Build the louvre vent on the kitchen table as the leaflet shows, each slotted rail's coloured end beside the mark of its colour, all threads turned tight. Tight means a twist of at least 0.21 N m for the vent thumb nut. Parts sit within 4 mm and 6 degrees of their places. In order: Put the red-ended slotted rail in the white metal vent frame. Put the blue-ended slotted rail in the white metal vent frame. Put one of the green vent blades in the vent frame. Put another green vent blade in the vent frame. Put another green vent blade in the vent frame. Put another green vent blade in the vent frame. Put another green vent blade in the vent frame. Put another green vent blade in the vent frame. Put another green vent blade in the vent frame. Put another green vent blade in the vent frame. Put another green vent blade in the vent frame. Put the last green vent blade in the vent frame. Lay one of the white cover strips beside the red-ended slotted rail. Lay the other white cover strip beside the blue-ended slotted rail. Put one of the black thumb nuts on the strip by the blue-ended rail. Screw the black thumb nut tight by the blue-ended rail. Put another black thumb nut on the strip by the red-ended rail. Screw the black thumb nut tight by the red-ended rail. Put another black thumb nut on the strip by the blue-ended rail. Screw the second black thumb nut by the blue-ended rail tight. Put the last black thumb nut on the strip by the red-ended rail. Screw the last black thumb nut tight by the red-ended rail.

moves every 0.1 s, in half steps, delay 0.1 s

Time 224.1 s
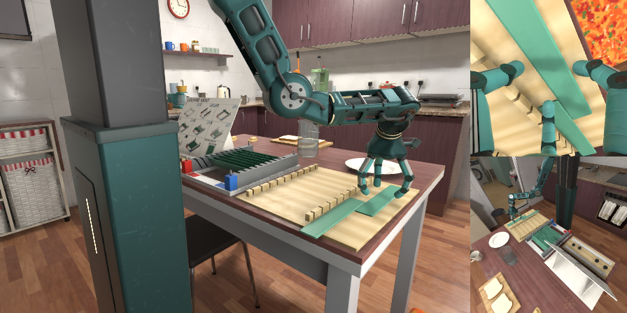C515 R599569418500600500469500405070t500456652i537522653m463521652e528504393

R500520500
hold
hold
Rt500503500i498499500m502499500
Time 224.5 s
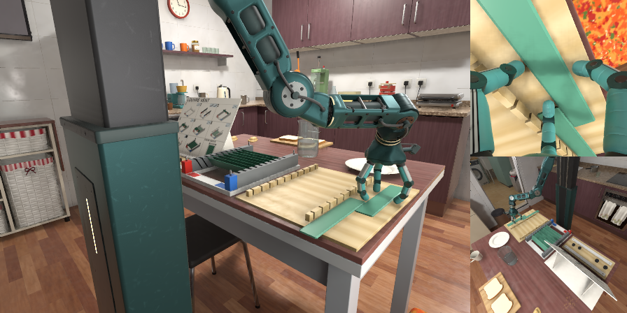C515 R599572418500600500469500405070t500456652i537522652m463521652e529503394

Rt500505500i496498500m504498500
hold
Rt500505500i496498500m504498500
Rt500501500i499499500m501500500
Rt500504499i495497499m505497499
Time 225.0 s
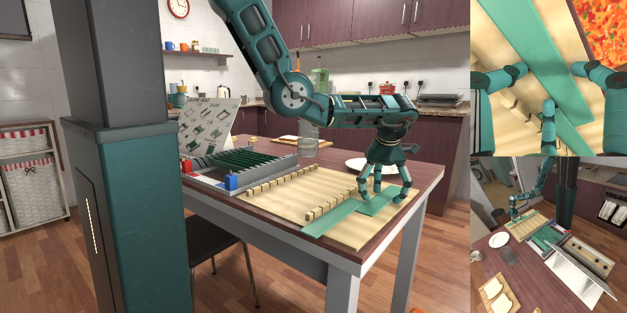C515 R599572418500600500469500405061t500462652i535520652m466520652e529503394

Rt500507498i490494497m510494497
Rt500509498i488493497m512493497
Rt500508498i490494497m510494497
Rt500498502i503502502m499500502
